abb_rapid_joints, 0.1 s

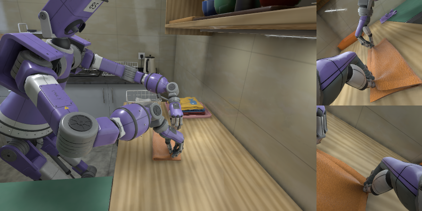R joints 82 45 -73 101 35 -65 64, 566 -164 36, -1 5 -100, 100 -4 -2, 0, tips 18 40 125, 22 52 126, 8 53 126, -13 47 121. L joints 91 24 -75 55 111 -58 -67, 593 37 37, -1 -15 -99, -14 98 -15, 0, tips 15 -38 126, 22 -54 127, 7 -51 126, -13 -47 122. Torso joints 427. Base. Camera 451 -825 528, 6 92 -38, 100 -5 4
T_ROB_R: MoveAbsJ [81.7,45.4,-72.6,100.6,35.0,-64.9,63.6], vmax, fine, tool0;
T_ROB_R: g_MoveTo 0.0;
T_ROB_R: Set_thumb [17.5,39.8,125.3];
T_ROB_R: Set_index [21.8,52.4,126.3];
T_ROB_R: Set_middle [8.5,52.6,126.2];
T_ROB_R: Set_ring [-12.7,46.7,121.4];
T_ROB_L: MoveAbsJ [91.0,23.5,-74.8,55.5,110.9,-57.6,-67.0], vmax, fine, tool0;
T_ROB_L: g_MoveTo 0.0;
T_ROB_L: Set_thumb [15.4,-38.3,125.5];
T_ROB_L: Set_index [21.6,-53.5,126.6];
T_ROB_L: Set_middle [7.1,-51.0,125.8];
T_ROB_L: Set_ring [-12.6,-46.7,121.5];
Set_torso [427.4];
Set_base [0.0,0.0,0.0];

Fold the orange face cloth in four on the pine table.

T_ROB_R: MoveAbsJ [81.0,45.2,-72.7,100.2,33.5,-64.2,64.3], vmax, fine, tool0;
T_ROB_R: Set_thumb [21.4,83.2,99.8];
T_ROB_R: Set_index [18.1,25.9,112.4];
T_ROB_R: Set_middle [4.7,38.2,118.3];
T_ROB_R: Set_ring [-12.7,46.6,121.4];
T_ROB_L: MoveAbsJ [90.7,22.0,-74.2,52.4,111.3,-58.6,-69.6], vmax, fine, tool0;
T_ROB_L: Set_thumb [21.5,-84.1,98.8];
T_ROB_L: Set_index [18.0,-23.2,111.1];
T_ROB_L: Set_middle [4.6,-37.8,118.5];
T_ROB_L: Set_ring [-12.6,-46.6,121.5];
